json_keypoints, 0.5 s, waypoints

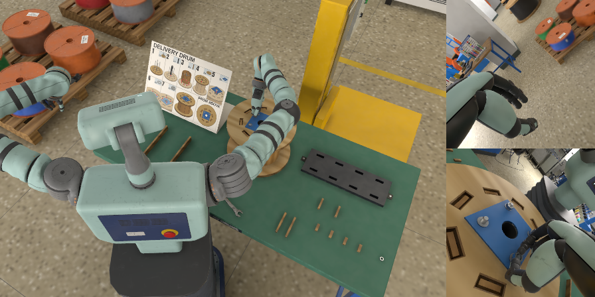R 466 -360 197, 0 -1 -100, -91 41 0, 3, tips 16 27 91, 16 48 91, 5 38 53. L 398 376 348, 0 0 -100, -41 -91 0, 27, tips 13 -20 104, 18 -59 105, 3 -59 105. Base. Camera -466 -208 1289, 57 -1 -82, -3 -100 -1
{"right": {"points": [466.4, -359.2, 316.6, 477.1, -365.1, 196.7, 455.8, -355.6, 196.6], "thumb": [16.2, 26.9, 90.6], "index": [15.7, 48.1, 91.3], "middle": [5.2, 37.8, 52.9]}, "left": {"points": [397.7, 376.3, 468.3, 388.6, 354.9, 348.3, 407.6, 397.3, 348.3], "thumb": [12.6, -20.0, 104.0], "index": [17.8, -58.9, 105.1], "middle": [3.3, -59.3, 105.1]}, "base": [0.0, 0.0, 0.000]}

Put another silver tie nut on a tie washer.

{"right": {"points": [467.2, -360.0, 315.8, 468.1, -371.0, 195.9, 467.3, -351.0, 195.8], "thumb": [15.1, 34.0, 87.6], "index": [16.5, 41.2, 87.3], "middle": [5.2, 37.3, 53.1]}, "left": {"points": [397.6, 376.0, 468.4, 388.5, 354.6, 348.4, 407.5, 397.1, 348.4], "thumb": [12.7, -19.9, 104.0], "middle": [3.4, -58.8, 105.1]}}
